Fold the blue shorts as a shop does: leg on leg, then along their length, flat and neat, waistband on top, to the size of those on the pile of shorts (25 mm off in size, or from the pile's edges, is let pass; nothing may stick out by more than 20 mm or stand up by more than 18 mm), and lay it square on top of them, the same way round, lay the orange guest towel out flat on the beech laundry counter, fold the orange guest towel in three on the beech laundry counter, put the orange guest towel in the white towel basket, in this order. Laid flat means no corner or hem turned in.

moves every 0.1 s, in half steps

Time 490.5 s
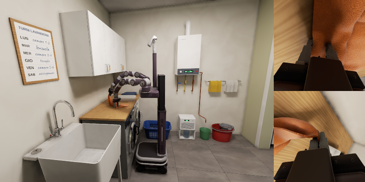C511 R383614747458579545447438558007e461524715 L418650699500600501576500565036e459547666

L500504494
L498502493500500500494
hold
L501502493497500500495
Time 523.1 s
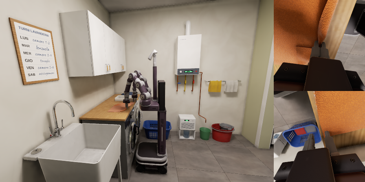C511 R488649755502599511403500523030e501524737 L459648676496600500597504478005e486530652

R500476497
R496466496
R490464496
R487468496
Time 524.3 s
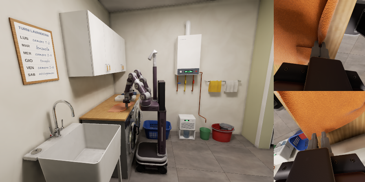C511 R469638753502600507409499541013e501522730 L459648676496600500597504478005e485529652

R424492486497516506496
R423494485499516504500
R424494486499516504500
R427496489496516504500
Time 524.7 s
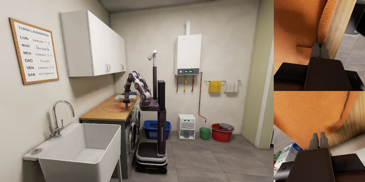C511 R453637750500600506414497552008e493525728 L459648676496600500597504478005e485529652

R430496488496516504492
R436498491497516506500
R442500493497516506500
R446502495499514504500
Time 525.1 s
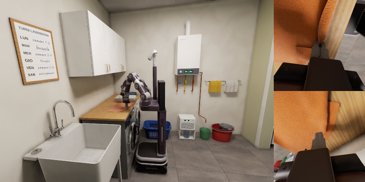C511 R439637748498600503421497562000e486530728 L459648676496600500597504478005e485529652

R446508495499510504500
R445514496499510504500
R447520496497510503500
R453522496499510501500
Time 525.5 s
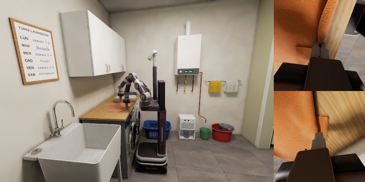C511 R428640748497600502426496568000e479537729 L459648676496600500597504478005e485529652

R462522498500510503500
R474520499499510504500
R487518499
R496516499500504503500
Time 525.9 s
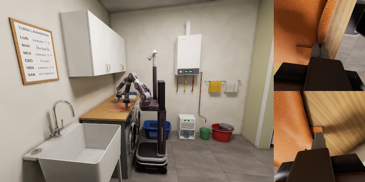C511 R421645748496600502431496572000e475543730 L459648676496600500597504478005e485529652

R501516499
R503514497
R503512497
R503510497
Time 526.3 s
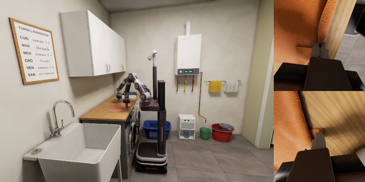C511 R421648748496600502432496573000e473544730 L459648676496600500597504478005e485529652

R503506500
hold
R501498499
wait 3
R501500499
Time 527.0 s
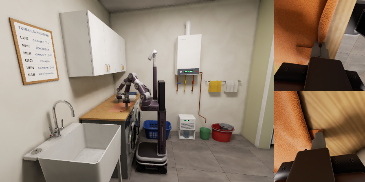C511 R421649748495600502431496573000e473545730 L459648676496600500597504478005e485529652

R501502499
R501502499
R501502499
R503502497
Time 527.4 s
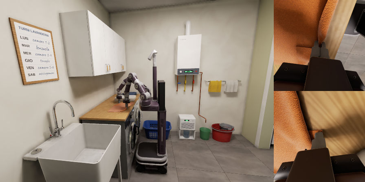C511 R421650748495600502431496573000e473545730 L459648676496600500597504478005e485529652

R503502497
R501502499
R501504501500504500500
R499502504500510500500
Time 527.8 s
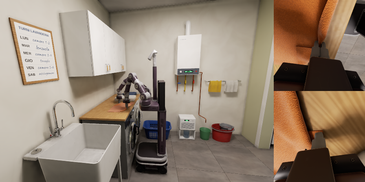C511 R421651748496600502432496573000e472546730 L459648676496600500597504478005e485529652

R496502507500516500500
R495502512499518501500
R494502513499518501500
R492502515499518501500
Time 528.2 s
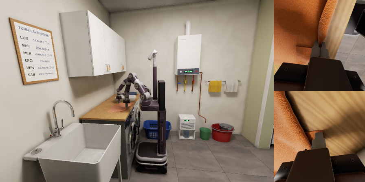C511 R420651750495600502441496581000e472547732 L459648675496600500597504478005e485529652

R491502516500518500500
R492502517500518500500
R492502517500518503500
R494502516500518503500
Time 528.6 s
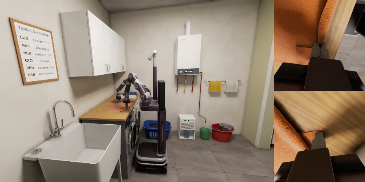C511 R418651754495600502452496588000e471549734 L459648675496600500597504478005e485529652

R495502517499518501500
R495502517499518501500
R495502517500518500500
R497502519500518500500
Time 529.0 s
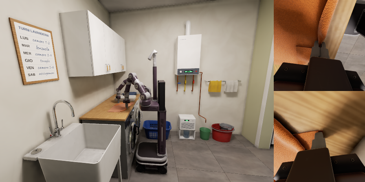C511 R417651757495600502464497593000e471551735 L459648675496600500597504478005e485529652

R498502520499518501500
R498502520500518503500
R497502521501518501500
R497502521500516500500
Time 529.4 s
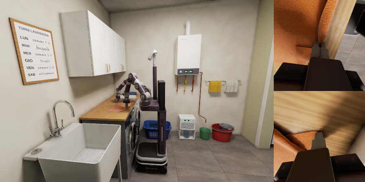C511 R416651762495600502477497597000e471553738 L459648675496600500597504478005e485529652

R500502521499518501500
R500502521500518503500
R501502520501518501500
R501502517500518500500
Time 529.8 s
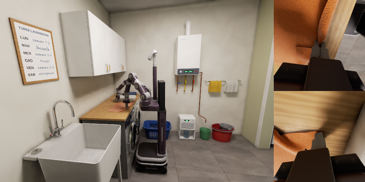C511 R415651766494600502489497599000e471554740 L459648675496600500597504478005e485529652

R499502516499518501500
R499502513499518501500
R500502508500514500500
R502502504
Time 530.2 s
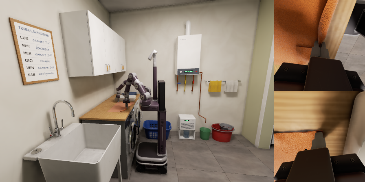C511 R415651769494600502501498600000e471556742 L459648676496600500597504478005e485529652

hold
hold
hold
L501498499500500500510
L501498499500500500506
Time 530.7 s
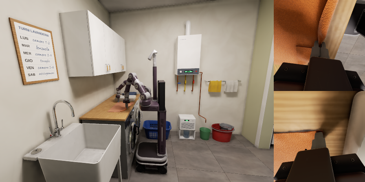C511 R415651769494600502502498600000e471556742 L459648675496600500597504478008e485529652

hold
L501500499501500499497
L501500499501500499494
L501498499500500500503
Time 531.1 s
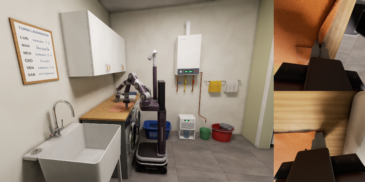C511 R415651769494600502502498600000e471556742 L459648675497600501597503478005e485529652

hold
hold
L501500499500502500511
hold
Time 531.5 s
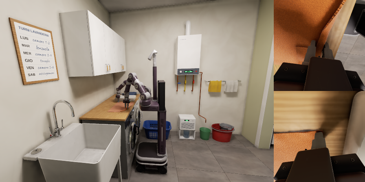C511 R415651769494600502502498600000e471556742 L459648675496600500597504477022e485529652

L501498499
hold
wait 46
L501498499500500500511
hold
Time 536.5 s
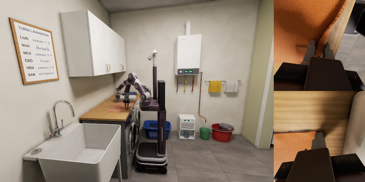C511 R415651769494600502502498600000e471556742 L459648675497600500597503477033e485529652

hold
hold
L501498499501500501511
hold
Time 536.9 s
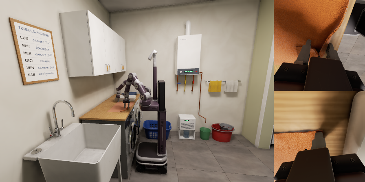C511 R415651769494600502502498600000e471556742 L459648676496600500597504477044e485529652

hold
hold
L500496500
L500490500
L499480501
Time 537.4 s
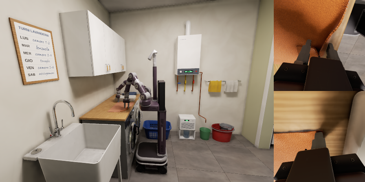C511 R415651769494600502502498600000e471556742 L459647676496600501597504477044e486529651

L499474504
L497474506
L496478504
L493486507499492499500
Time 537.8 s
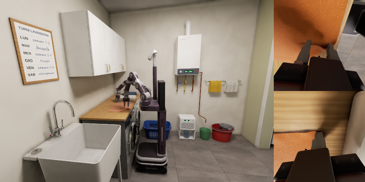C511 R415651769494600502502498600000e471556742 L458642677496600501597504477044e488526650

L487494512500482497500
L480498517500474497500
L473498521501472499500
L469498523501472499500
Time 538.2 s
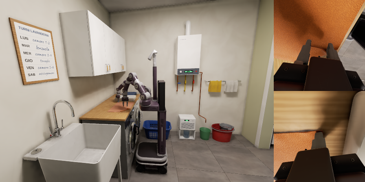C511 R415651769494600502502498600000e471556742 L453641681498600500600502496044e486529651

L466498526501472499500
L469498523501472499500
L476498518503472497500
L482498511501478499500
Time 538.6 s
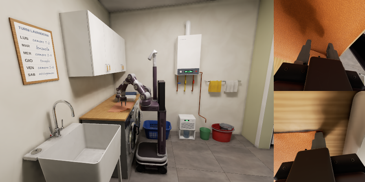C511 R415651769494600502502498600000e471556742 L447641686500600500599500516044e482532653

hold
hold
hold
L498502493500490500503
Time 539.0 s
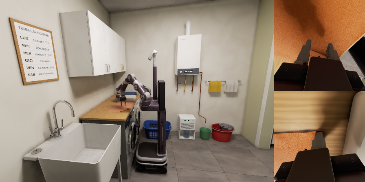C511 R415651769494600502502498600000e471556742 L446641686500600500598500519045e481533654

L495506485500480500504
L490508478500474500500
L489508474500474500503
L488510471500476500500
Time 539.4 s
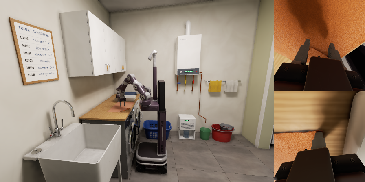C511 R415651769494600502502498600000e471556742 L444643682500600500593500536051e479533652

L488510471501476501500
L490510472501474501500
L490510475500474500505
L492510479500476500500
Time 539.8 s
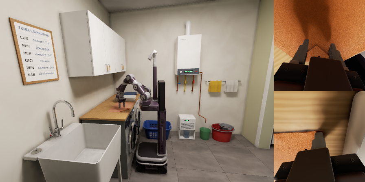C511 R415651769494600502502498600000e471556742 L441646677500600500585500552056e477534650

L495510485500478500500
L500512492500486500500
L501512496500494500500
L503512497
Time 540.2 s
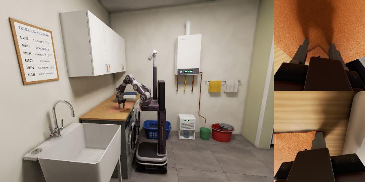C511 R415651769494600502502498600000e471556742 L441648675500600500580500560056e475535650

L503512497
L503510497
L503506497
hold
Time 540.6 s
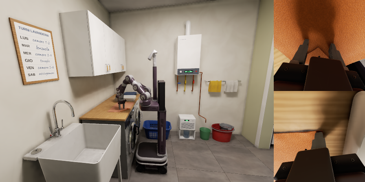C511 R415651769494600502502498600000e471556742 L441650675500600500580500560056e474536651

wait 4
L504498496
L506498490
L509500487
L510500485
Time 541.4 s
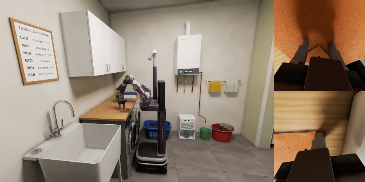C511 R415651769494600502502498600000e471556742 L442650673500600500580500559056e475536650

L510500485
L513500482
L514498481
L516498479500500500497
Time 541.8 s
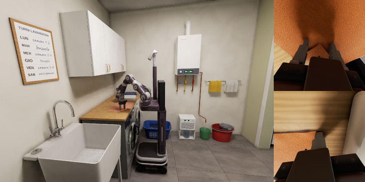C511 R415651769494600502502498600000e471556742 L445651670500600500580500559056e475534648

L517498475
L520500472
L520498472
L522500472
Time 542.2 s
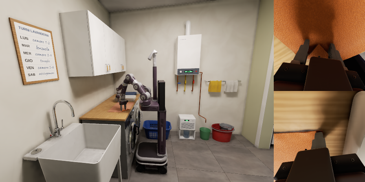C511 R415651769494600502502498600000e471556742 L448651665500600501580500560053e477532646

L524498470
L524498467499500499497
L524498467
L524500467
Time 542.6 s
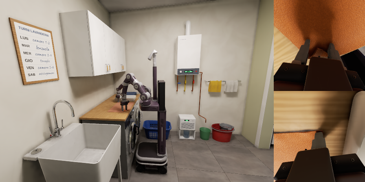C511 R415651769494600502502498600000e471556742 L453650659500600500580500560050e478530643

L524500470
L522500472500500500490
L522500472500500500490
L520498472500500500494
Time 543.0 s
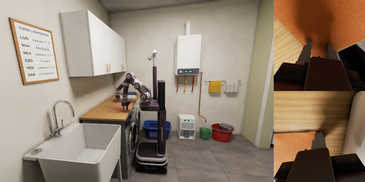C511 R415651769494600502502498600000e471556742 L457651653500600500580500559040e479528640

L521498470
L521498470499500501493
L522500472
Re496504499 L521500473499500499493e510498485
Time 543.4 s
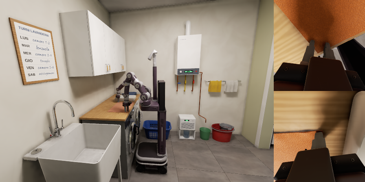C511 R415651769494600502502498600000e471556742 L462650647499600500580500560027e480526638

L518500473e509498484
L520498475500500500494e506498484
L517498478e505498488
L514498481e506498487
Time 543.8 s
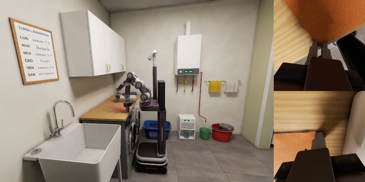C511 R415651769494600502502498600000e471556742 L465650642500600500580500560014e482526634

Re500502500 L510494485e513496488
L511486488e518492486
L511476488e525486484
L511472488e533484481
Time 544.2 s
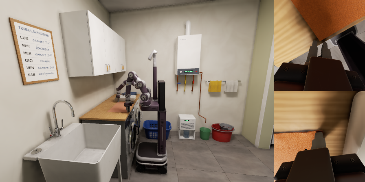C511 R415651769494600502502498600000e471556742 L467648639500600500580500559014e486524631

L506472490
L505478494
L504486496
hold
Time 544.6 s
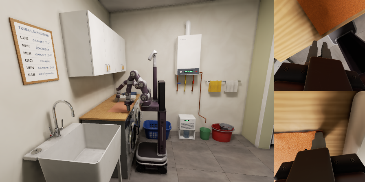C511 R415651769494600502502498600000e471556742 L468643638500600500580500560014e491521629

hold
hold
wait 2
L501500501
hold
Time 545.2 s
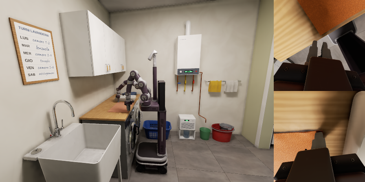C511 R415651769494600502502498600000e471556742 L468644638500600500580500560014e491521629

hold
hold
R504492496 L490492502501494501505
R505480494 L480486504503486503509
R504466493 L475482504502484504500
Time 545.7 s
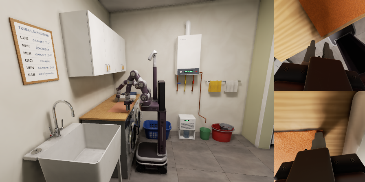C511 R415650769494600502502498600000e471555741 L466642639499600501578500563023e492521628

R505460491 L471480506502484504503
R506464490 L466478508502484504500
R508468488500500500510 L464480508503484503504
R510476482500502500508 L462484509503484503500
